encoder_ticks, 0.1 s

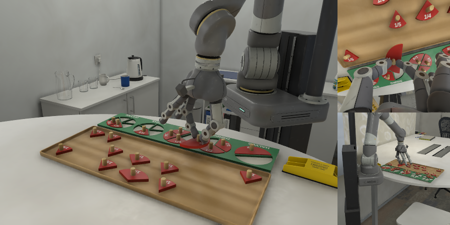R joints -69 11 -31 121 -13 59 84, 395 266 79, 3 -6 -100, 46 -89 6, 8, tips 0 -17 176, 30 112 167, 0 14 178, -30 111 167. Torso joints 921. Base. Camera 666 904 393, -26 -90 -35, -96 27 1
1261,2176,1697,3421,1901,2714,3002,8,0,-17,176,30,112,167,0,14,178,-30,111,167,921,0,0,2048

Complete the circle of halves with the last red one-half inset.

1185,2156,1700,3445,1891,2726,3274,0,0,-14,175,30,112,167,0,9,176,-30,112,167,921,0,0,2048
